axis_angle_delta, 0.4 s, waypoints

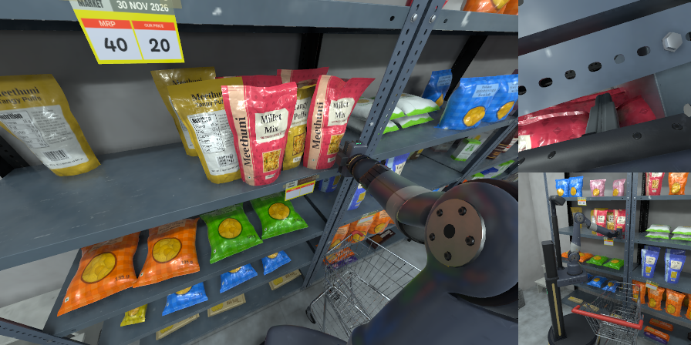R 640 22 1296, 94 32 -12, -11 -4 -99, 0. Base. Head 13 38. Camera 25 173 1613, 77 18 -61, 23 -97 0

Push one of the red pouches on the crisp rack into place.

position: 0.2 -0.1 0.0; rotation: -0.32 -0.18 0.93 0.1; gripper: 0.4
base: 0.0 0.0 0.0
head: -0.1 0.0
